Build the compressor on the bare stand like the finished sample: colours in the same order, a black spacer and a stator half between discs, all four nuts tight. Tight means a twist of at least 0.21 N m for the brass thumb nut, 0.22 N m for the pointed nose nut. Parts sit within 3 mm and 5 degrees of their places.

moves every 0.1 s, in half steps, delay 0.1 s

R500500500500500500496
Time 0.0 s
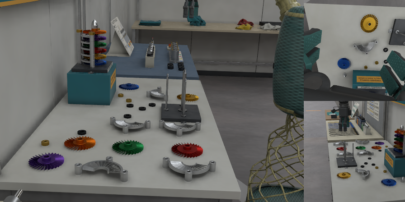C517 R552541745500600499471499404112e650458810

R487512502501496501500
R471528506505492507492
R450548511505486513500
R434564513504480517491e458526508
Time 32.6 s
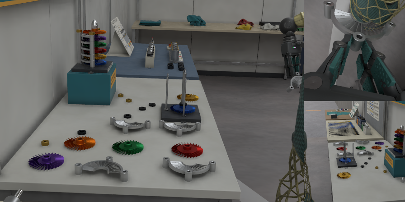C517 R681602716512594468406500466022e776499694

B491500500
B498500502
B501500507
B501500513
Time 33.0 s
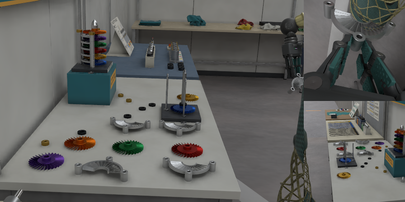C517 R680602709512594468406500466022e775499689

B500500520
B500500526
R497500500 B501500533
B501500539
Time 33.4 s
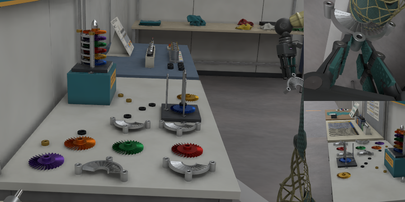C517 R672602709514594469408500460022e768499694

R497500500 B500500545
B500500551
B500500556
B500500560
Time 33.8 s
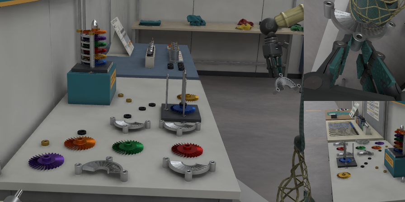C517 R656603707517594470413500450022e751499704

R499500499 B500500565
B500500569
B500500573
B500500576
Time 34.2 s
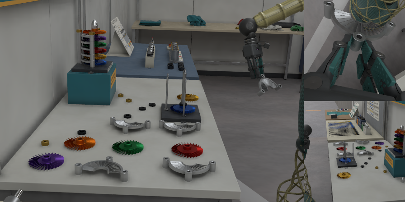C517 R631603699522594474424500435022e724499714

R499498499 B500500579
R499498499 B500500581
B500500583
B500500584
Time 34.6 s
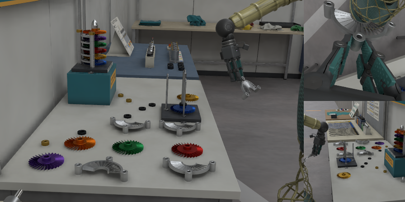C517 R600603680528594481444500417022e689499719

B500500585
B500500585
B500500584
B500500583
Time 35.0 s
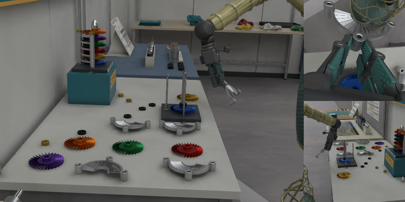C517 R575603655532594489467500406022e651499716

B500500582
B500500580
B500500578
B500500575
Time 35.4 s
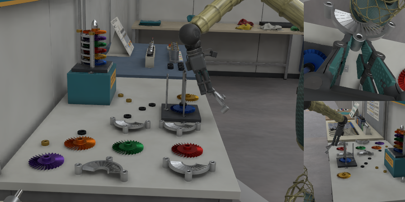C517 R558603625534594497491500400022e617499703

B500500571
B500500567
B500500563
B500500558
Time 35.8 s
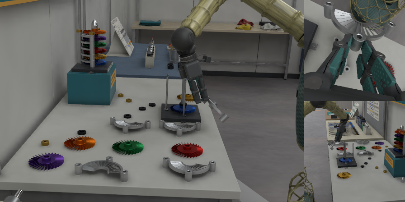C517 R549603596534594505513500401022e590499685

B500500553
R501498501 B500500547
B500500541
B500500535
